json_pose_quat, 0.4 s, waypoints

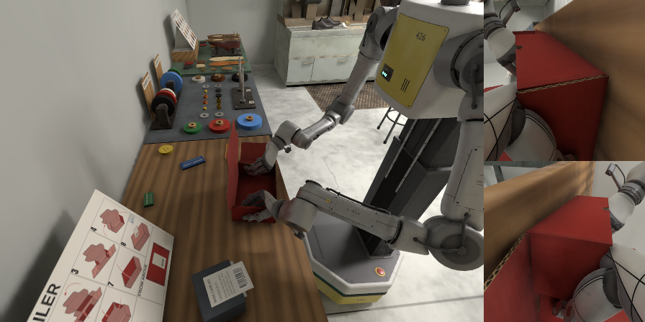R 587 -11 38, 85 -6 -53, 7 100 0, 0, tips 17 43 133, 25 57 136, 6 55 135, -11 54 131. L 613 198 36, 83 -10 -56, 15 99 6, 6, tips 14 -24 133, 23 -46 133, 7 -46 133, -11 -52 131. Base. Camera 636 709 715, -2 -76 -65, -100 5 -2
{"right": {"position": [0.587, -0.011, 0.038], "rotation": [0.485, 0.028, 0.874, -0.018], "gripper": 0.000, "thumb": [0.017, 0.043, 0.133], "index": [0.025, 0.057, 0.136], "middle": [0.006, 0.055, 0.135], "ring": [-0.011, 0.054, 0.131]}, "left": {"position": [0.613, 0.198, 0.036], "rotation": [0.471, 0.081, 0.878, -0.012], "gripper": 0.006, "thumb": [0.014, -0.024, 0.133], "index": [0.023, -0.046, 0.133], "middle": [0.007, -0.046, 0.133], "ring": [-0.011, -0.052, 0.131]}, "base": [0.000, 0.000, 0.000]}

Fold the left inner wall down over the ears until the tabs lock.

{"right": {"position": [0.589, -0.009, 0.040], "rotation": [0.456, 0.056, 0.888, -0.029], "thumb": [0.017, 0.041, 0.133], "index": [0.024, 0.059, 0.135], "middle": [0.006, 0.057, 0.134], "ring": [-0.011, 0.055, 0.131]}, "left": {"position": [0.621, 0.194, 0.030], "rotation": [0.479, 0.069, 0.874, -0.039], "gripper": 0.001, "thumb": [0.014, -0.033, 0.132], "index": [0.021, -0.041, 0.130], "middle": [0.006, -0.046, 0.133]}}
